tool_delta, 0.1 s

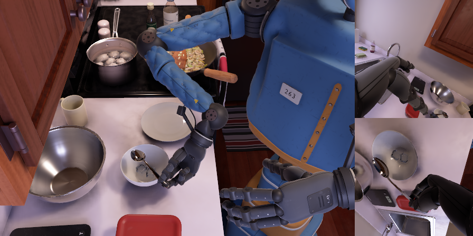R -36 781 538, -71 11 -70, 9 99 6, 0, tips 17 41 123, 24 54 124, 6 53 124, -14 43 56. L 128 504 342, -64 49 59, 71 9 70, 96, tips 17 13 122, 29 -106 124, 6 -107 125, -18 -107 121. Camera 909, 0 71 70, 100 0 0

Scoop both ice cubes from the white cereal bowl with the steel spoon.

R498483505504503518500t503523490i499483492m500493497r500500500 L500500500
